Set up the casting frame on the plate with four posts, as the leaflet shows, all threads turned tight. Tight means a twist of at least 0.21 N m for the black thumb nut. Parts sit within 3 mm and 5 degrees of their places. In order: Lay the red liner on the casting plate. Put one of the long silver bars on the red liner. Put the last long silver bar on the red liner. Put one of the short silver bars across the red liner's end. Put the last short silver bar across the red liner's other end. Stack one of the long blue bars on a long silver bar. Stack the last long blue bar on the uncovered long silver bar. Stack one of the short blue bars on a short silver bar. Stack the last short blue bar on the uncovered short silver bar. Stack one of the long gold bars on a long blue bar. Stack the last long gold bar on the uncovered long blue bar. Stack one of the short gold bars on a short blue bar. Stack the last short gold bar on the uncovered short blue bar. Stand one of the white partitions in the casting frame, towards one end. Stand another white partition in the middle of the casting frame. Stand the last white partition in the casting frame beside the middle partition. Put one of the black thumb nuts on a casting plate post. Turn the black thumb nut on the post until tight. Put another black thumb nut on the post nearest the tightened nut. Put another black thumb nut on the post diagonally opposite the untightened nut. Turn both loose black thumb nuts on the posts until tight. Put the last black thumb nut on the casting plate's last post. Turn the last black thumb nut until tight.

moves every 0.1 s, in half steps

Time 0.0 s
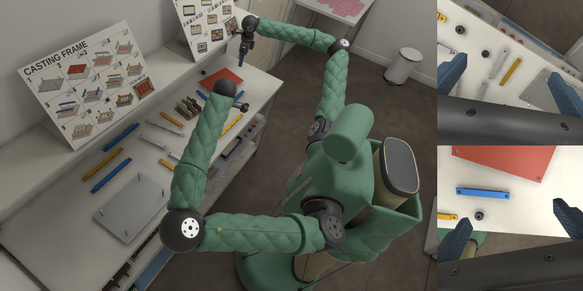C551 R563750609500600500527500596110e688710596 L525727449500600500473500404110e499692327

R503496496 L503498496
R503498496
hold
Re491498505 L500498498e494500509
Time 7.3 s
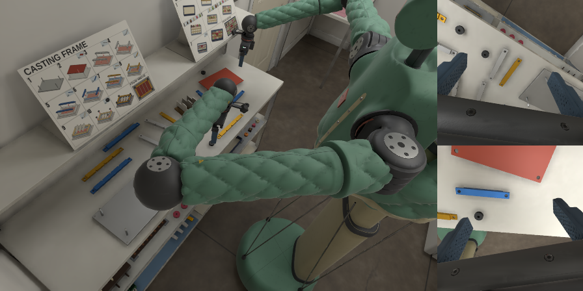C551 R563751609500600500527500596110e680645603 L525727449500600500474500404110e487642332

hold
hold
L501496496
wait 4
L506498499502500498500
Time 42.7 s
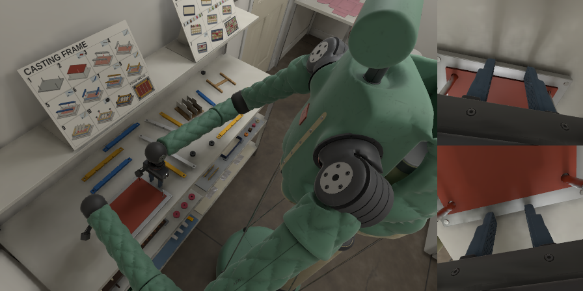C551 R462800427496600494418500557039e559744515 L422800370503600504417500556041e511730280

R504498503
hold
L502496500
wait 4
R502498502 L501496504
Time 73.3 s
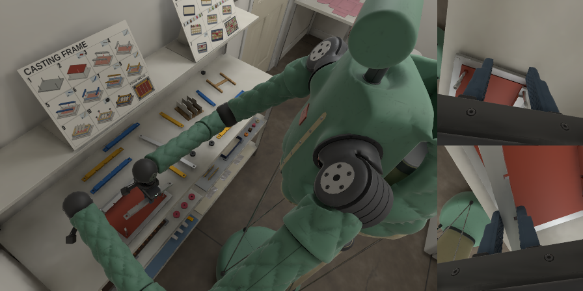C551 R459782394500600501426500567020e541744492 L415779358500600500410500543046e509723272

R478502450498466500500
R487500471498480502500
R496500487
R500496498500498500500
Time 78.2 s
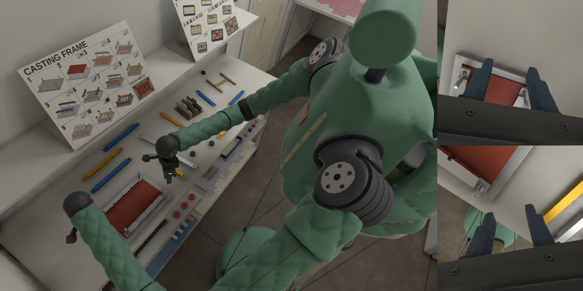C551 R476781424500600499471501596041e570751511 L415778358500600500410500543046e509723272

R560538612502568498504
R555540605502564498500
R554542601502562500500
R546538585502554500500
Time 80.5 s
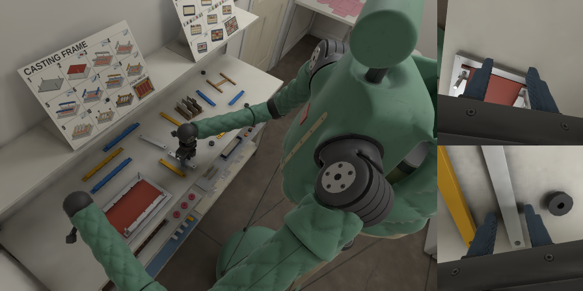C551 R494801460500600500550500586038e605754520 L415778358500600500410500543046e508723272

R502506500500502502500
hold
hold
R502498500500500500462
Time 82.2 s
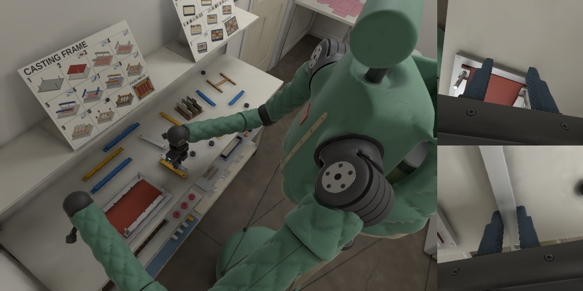C551 R482792445500600500553500585019e593758510 L415778358500600500410500543046e508723272

R430456403500504500500
R433458407500504502500
R445464421500504502500e416500435
R454470437
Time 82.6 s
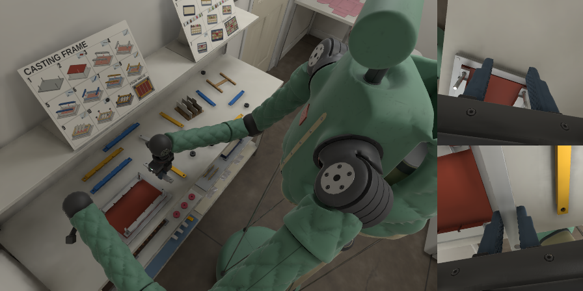C551 R468784426500600500556500583019e574760493 L415779358500600500410500543046e508723272

R470480460500502502500
R484486477
R494492489
hold
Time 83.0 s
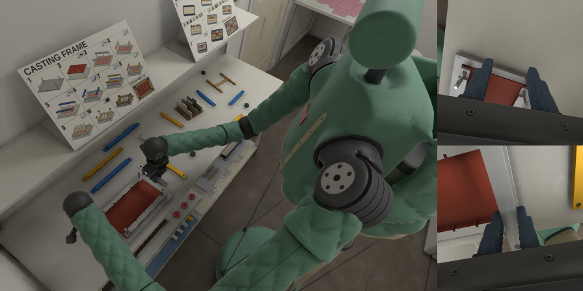C551 R465782421500600500556500583019e568759488 L415778358500600500410500543046e508723272

hold
R502496502
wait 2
R501498504
hold
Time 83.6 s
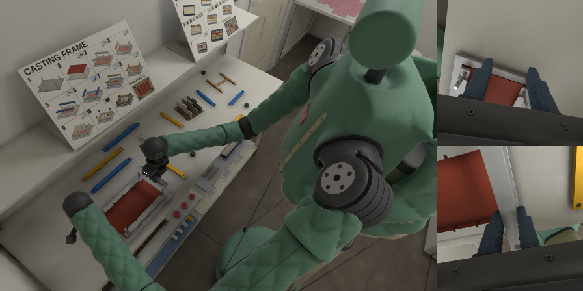C551 R464782422500600500556500583019e568759488 L415778358500600500410500543046e508723272

hold
R502496502
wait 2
R499498496
R496498489
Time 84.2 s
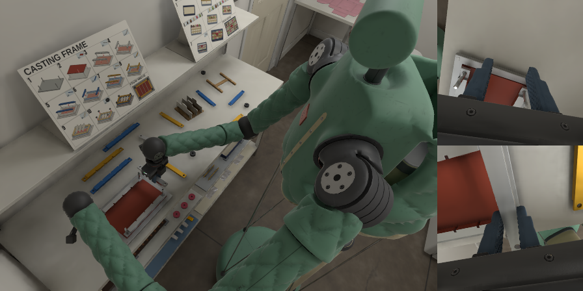C551 R464782421500600500556500583019e567759488 L415778358500600500410500543046e508723272

R493500484
R493500484500500500500
R495500491
R498500498
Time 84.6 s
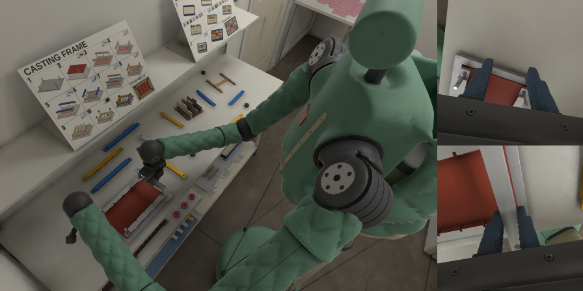C551 R462783418500600500556500583019e565759485 L415779358500600500410500543046e508723272

R502502500
R504504501
R504510503
R502516502
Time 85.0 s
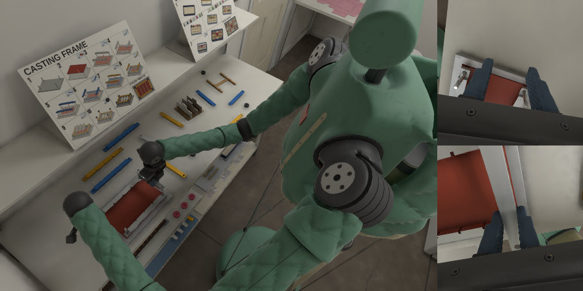C551 R462785418500600500556500583019e566760485 L415778358500600500410500543046e508723272

R502518502
R502520500
R502520502
R502518502
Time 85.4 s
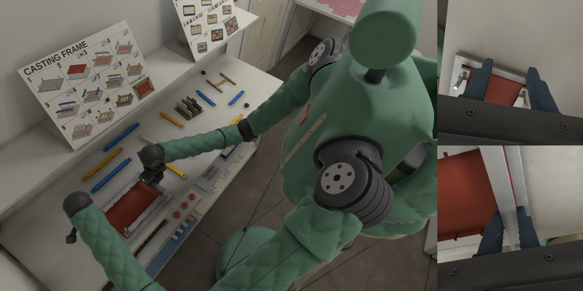C551 R462790418500600500556500583019e567760485 L415778358500600500410500543046e508723272

R504512503
R504510503
hold
hold
R504504503
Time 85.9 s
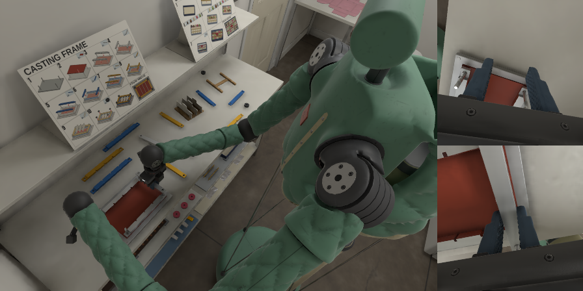C551 R462790418500600500556500583019e567760485 L415778358500600500410500543046e508723272

R504498503
R502492502
R502486502
hold
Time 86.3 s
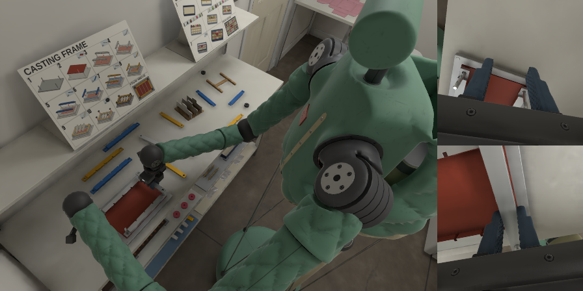C551 R462790418500600500556500583019e567760484 L415779358500600500410500543046e508723272

hold
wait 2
R502496500
hold
R502502500
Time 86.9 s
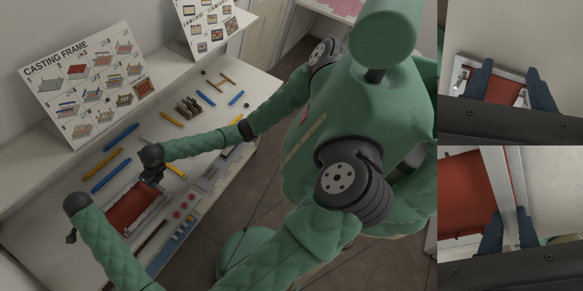C551 R462789418500600500556500583019e567760484 L415778358500600500410500543046e508723272

R504508501
R504512501
R504510503
R502506502
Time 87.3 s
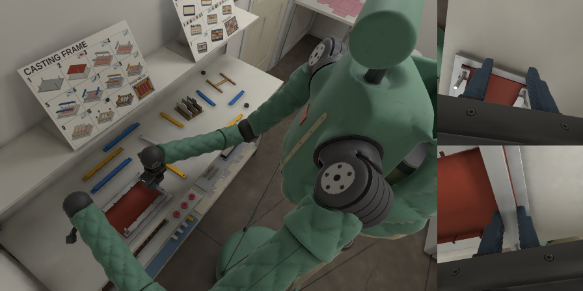C551 R462792418500600500556500583019e568760484 L415778358500600500410500543046e508723272

hold
hold
hold
R504506503
R504516503
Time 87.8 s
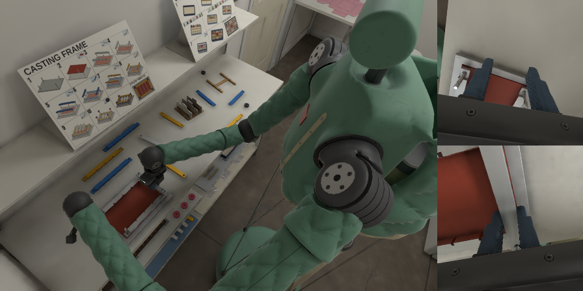C551 R462794418500600500556500583019e568761484 L415778358500600500410500543046e508723272

R503524505
R503526505
R505520505
R505512505e491496503
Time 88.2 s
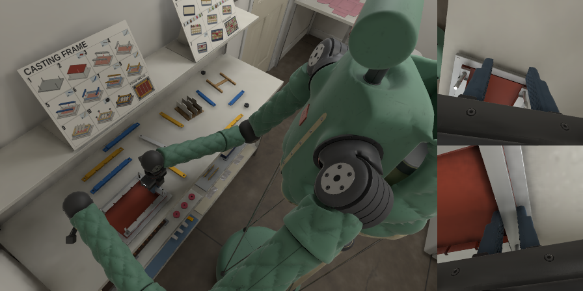C551 R462799418500600500556500583019e570761484 L415779358500600500410500543046e508723272

R503504507
hold
hold
R503502507500500500510 L497496493
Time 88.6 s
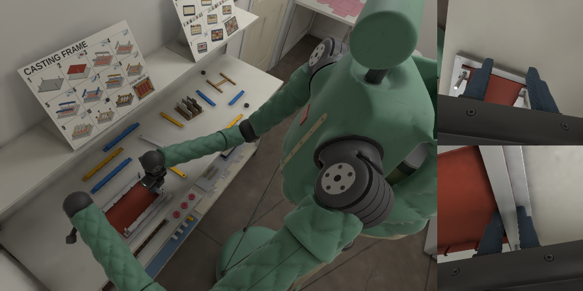C551 R462799418500600500556500583019e569761485 L415778358500600500410500543046e508723272

R503502507500500500507 L489496484
L478496466
R502496502500500500505 L468498452
R502484500 L459496434
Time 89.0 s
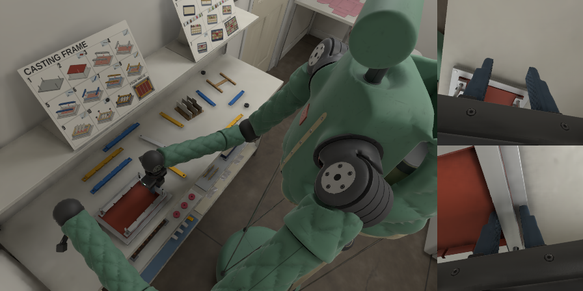C551 R462800419500600500556500583026e570761485 L410779351500600500410500543046e508721270

R502472500500500500508 L452496425
R501456504 L453494429
R502444513 L463494445
R503440531500498500500 L476496463
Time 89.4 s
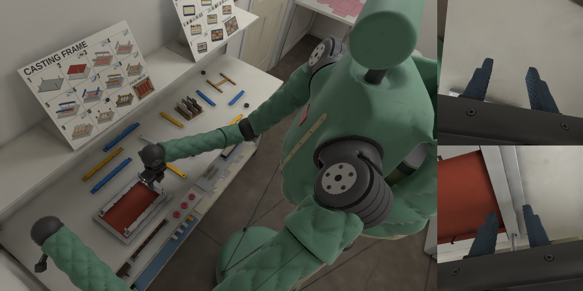C551 R462790420500600500556500583034e568760486 L399778335500600500410500543046e506717267

R504446549500496500503 L486496477
R503462574500496500500 L495496491
R502478596500494500503
R499502611500492500500e510476571
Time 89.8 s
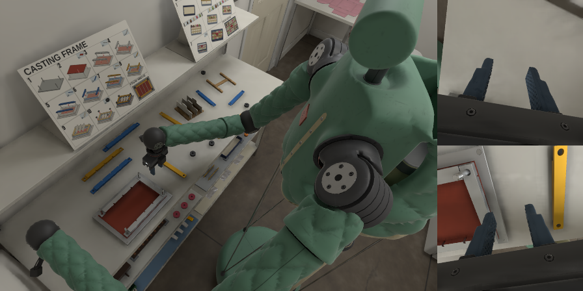C551 R463783434500600500553500585040e570758496 L398779333500600500410500543046e506716266

R495518621500492500503e513474575
R493530623500492500500e514474569 L502496500
R489536622500492500500
R487538620500490500500
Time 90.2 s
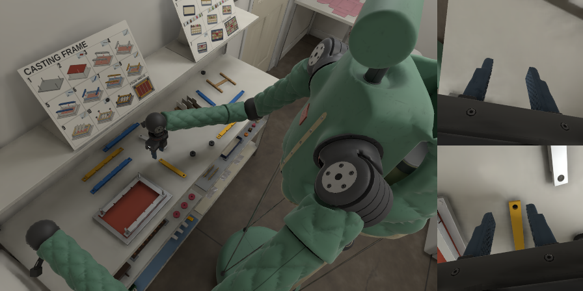C551 R460791464500600500547500588043e575752513 L398778333500600500410500543046e506716266

R487532609500490500500
R489526598500492500500
R492518582500494500503
R494510556
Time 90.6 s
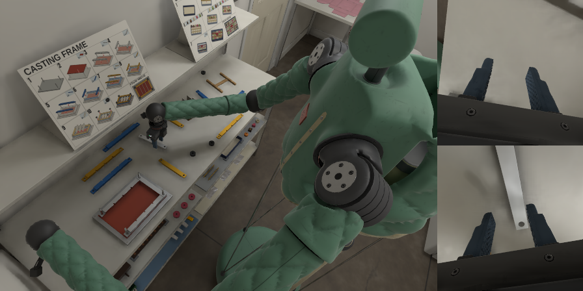C551 R457796483500600499542500591046e578747522 L398778333500600500410500543046e506716266

R496504534502498500500
R500502514
hold
hold
hold
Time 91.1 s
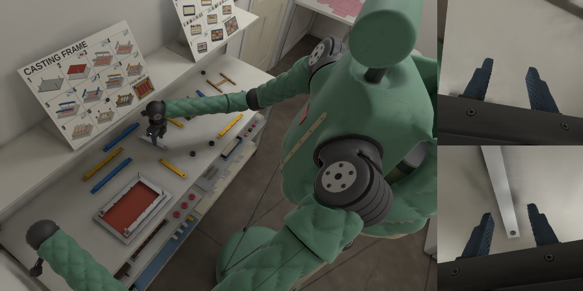C551 R457797486500600500541500591046e578746524 L398778333500600500410500543046e506716266

hold
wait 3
L503496505
R504496499
hold
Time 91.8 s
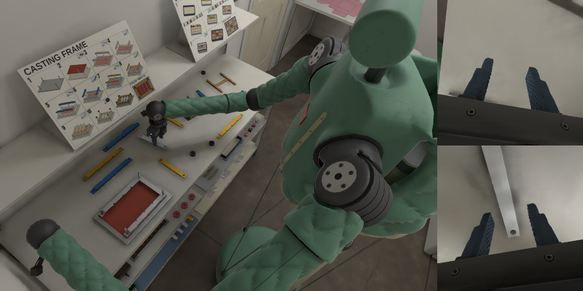C551 R457797486500600500541500591046e578746524 L398778333500600500410500543046e506716266

R502498500
hold
R500498500500500500495
R498500502
R494504501500502502495
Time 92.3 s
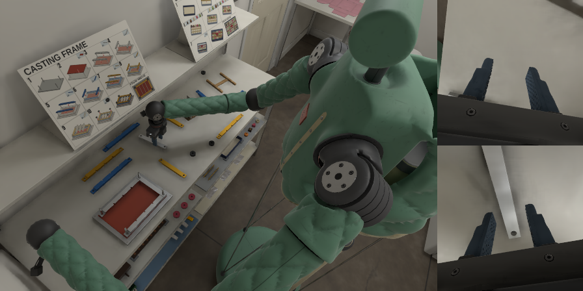C551 R456797486500600500541500591038e578746524 L398778333500600500410500543046e506716266

R492514501
R492524501500502500500 L502496500
R496524501
R500516500
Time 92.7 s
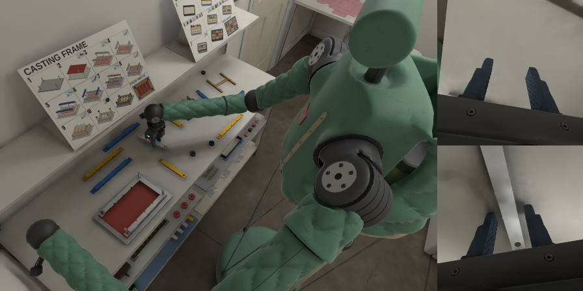C551 R455802486500600500542500591038e577747522 L398778333500600500410500543046e506716266

R504508501
hold
hold
R502498500500500500462
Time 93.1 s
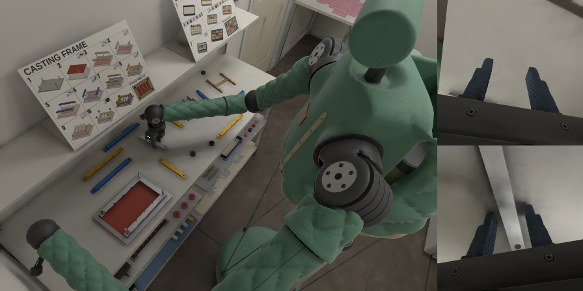C551 R455803486500600500542500591038e577747522 L398778333500600500410500543046e506716266

hold
hold
hold
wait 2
R502492500
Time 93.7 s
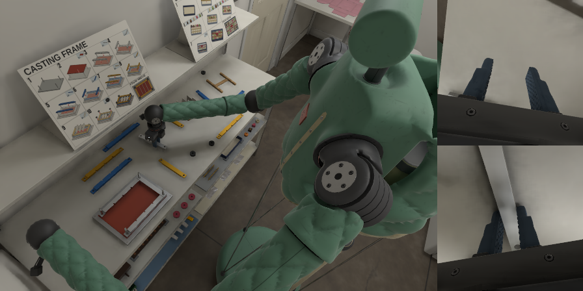C551 R455803486500600500542500591019e577747522 L398778333500600500410500543046e506716266

R502486500
R502480490
R502474478500502502500
R500466455
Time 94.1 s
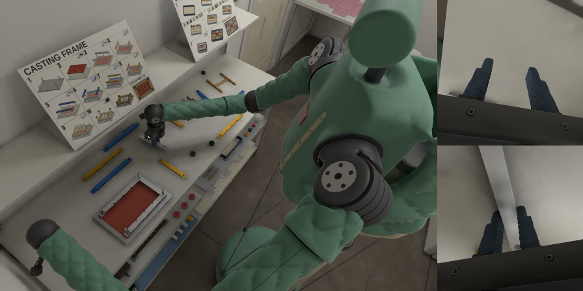C551 R455799483500600500543500590019e576747521 L398778333500600500410500543046e506716266

R499460435500502502500
R497458414502504502500
R493456397502504502500e456512448
R489454388500504502500e447512440
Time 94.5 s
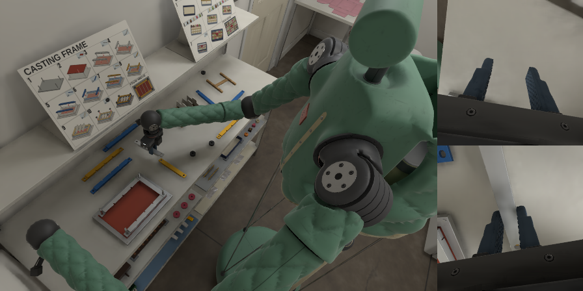C551 R453790463498600501546500589019e572750513 L398778333500600500410500543046e506716266

R485452386500504502500e443512431
R483456387500506500500e440512425
R479458385e437508420
R478466382498504500500e436504414
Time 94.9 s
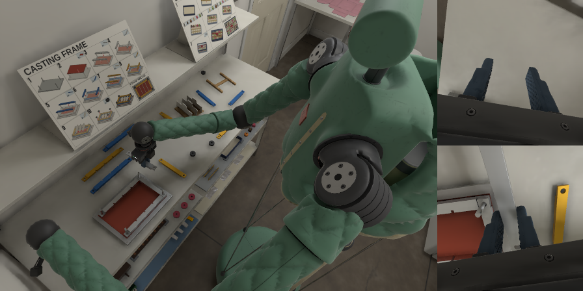C551 R449782438498600501549500587019e561753499 L398778333500600500410500543046e506716266

R476472382498506500500e437500410
R476482380
R474490380500504500500
R474496382500506500500
